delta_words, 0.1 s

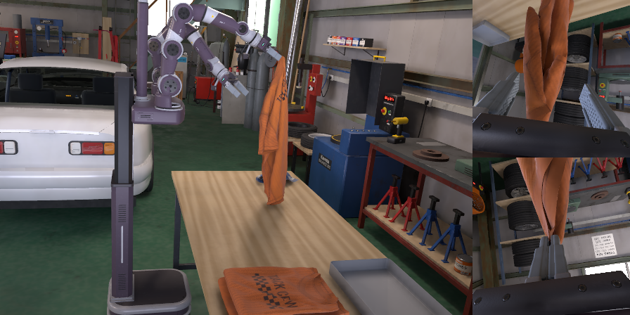R 205 89 2145, 83 52 19, -23 0 97, 3. L 49 289 2259, 72 60 -35, 44 0 90, 92. Base. Camera 1654, 2 27 96, 100 -7 0

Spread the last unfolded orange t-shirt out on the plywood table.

R left 1 down 6 near 1 tipaway 0 open 2 L right 1 up 3 near 13 tipnear 1 ccw 1 tipright 1 B500500500
